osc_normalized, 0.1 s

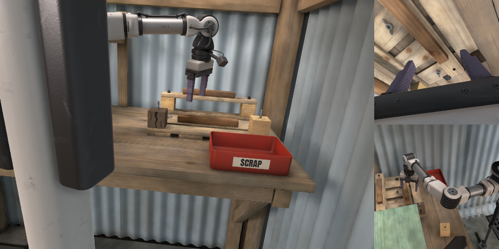R 791 -60 937, 8 9 -99, -98 17 -7, 85. Base. Camera -11 -298 1091, 91 30 -30, 33 -94 7

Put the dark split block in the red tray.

[-0.053, 0.067, 0.013, 0.047, -0.028, -0.182, -0.54, 0.000, 0.000, 0.000]
